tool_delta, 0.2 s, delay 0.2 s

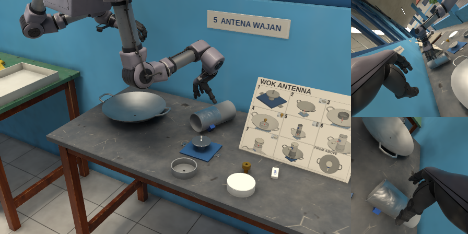R 116 721 1464, 27 96 4, -58 13 80, 96, tips 15 -12 123, 26 105 124, 5 106 125, -16 106 122, -40 102 103. L -193 551 1749, 54 84 -5, -74 50 46, 50, tips 15 -14 124, 23 -79 126, 5 -79 125, -14 -79 122, -35 -80 109. Base. Camera 1642, -1 49 87, 100 2 0

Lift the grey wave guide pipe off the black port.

R505503521t500500500i500500500 L504511518500500500501t500500500i500500500m500499501r500500500l500500500
